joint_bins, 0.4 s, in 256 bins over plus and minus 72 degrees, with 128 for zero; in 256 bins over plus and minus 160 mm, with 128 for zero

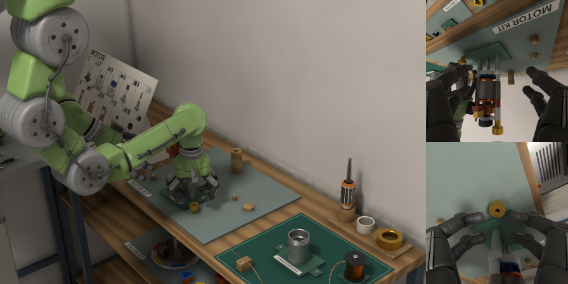R joints -7 -25 43 79 151 113 -3, 419 -124 42, 7 15 -99, -89 45 1, 34, tips 18 -25 130, 18 25 131, -18 25 131, -18 -25 130. L joints -40 -30 -7 134 152 58 90, 360 14 115, 66 -34 -67, 47 88 1, 91, tips 18 54 146, 18 -54 147, -18 -54 147, -18 54 147. Torso joints 800. Base. Camera -329 -1300 927, 51 73 -46, 81 -59 -5

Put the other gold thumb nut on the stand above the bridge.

128 130 123 126 132 121 131 69 128 128 128 128 128 128 128 128 128 128 128 128 128 128 128 128 128 128 128 185 128 128 128 128 128 128 128 128 128 128 128 128 128 128 128 128
